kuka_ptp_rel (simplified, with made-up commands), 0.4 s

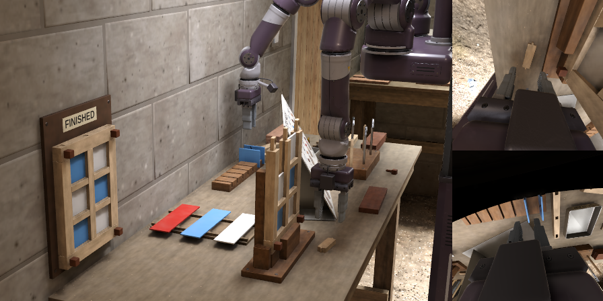R joints -17 80 -1 68 0 34 18, 530 -44 154, -2 -1 -100, -1 -100 1, 27. L joints 77 56 48 80 2 -4 6, 126 476 82, -1 -1 -100, 100 -8 0, 48. Torso joints 941. Base. Camera -238 2093 710, 36 -89 -27, -93 -37 1

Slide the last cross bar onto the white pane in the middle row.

R: PTP_REL {A1 0.05, A2 8.39, A3 -1.08, A4 -9.07, A5 -0.15, A6 1.80, A7 0.30}
L: PTP_REL {A1 0.18, A2 2.25, A3 -1.07, A4 -1.57, A5 -4.52, A6 0.54, A7 4.37}
